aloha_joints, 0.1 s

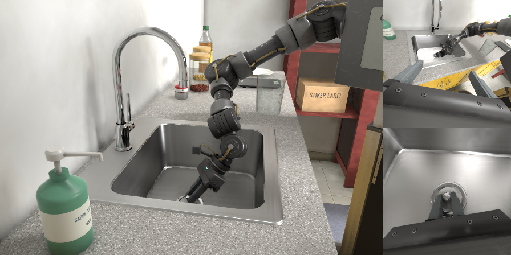R joints 48 46 -81 93 -38 -65 -41, 573 -387 23, 54 -35 -77, -54 -84 0, 19. L joints 71 45 -42 129 -61 13 -87, 451 81 458, 7 -88 -47, -100 -8 -1, 110. Torso joints 782. Camera 1154 206 598, -65 -66 -38, -71 70 0
[1.234, 0.785, -0.741, 2.257, -1.073, 0.220, -1.521, 1.00, 0.837, 0.799, -1.422, 1.619, -0.655, -1.130, -0.716, 0.17, 0.782]

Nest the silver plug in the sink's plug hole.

[1.232, 0.785, -0.741, 2.257, -1.072, 0.219, -1.523, 1.00, 0.840, 0.798, -1.433, 1.617, -0.637, -1.136, -0.723, 0.36, 0.782]
